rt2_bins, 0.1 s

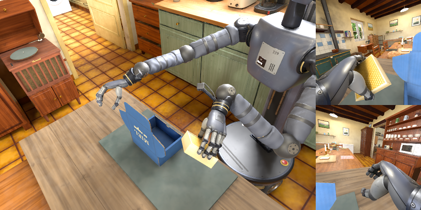R 867 -162 158, 57 40 -71, 81 -39 43, 42, tips 15 18 124, 21 75 125, 4 76 125, -12 76 122, -27 78 109. L 635 206 154, 68 9 -72, -37 -81 -45, 96, tips 1 3 123, 24 -117 118, 4 -115 119, -15 -115 116, -28 -106 101. Base. Camera 902 574 766, -26 -69 -68, -90 42 -9

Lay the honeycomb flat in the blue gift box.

0 128 128 128 128 128 128 143 128 128 128 128 128 128 128 128 128 128 128 128 128 128 128 128 120 132 139 143 110 21 128 128 128 128 128 128 128 128 128 128 128 128 128 128 128 128 128 128
